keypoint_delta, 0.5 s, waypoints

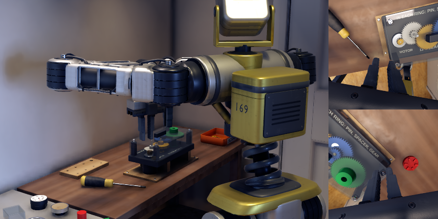R 12 473 1746, 0 100 0, -42 0 91, 13. L -56 452 1514, 0 100 1, 85 0 52, 18. Base. Camera 600, 0 24 97, 100 0 0

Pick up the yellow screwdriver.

R500500500 L469505485462500549535500449 B500500500
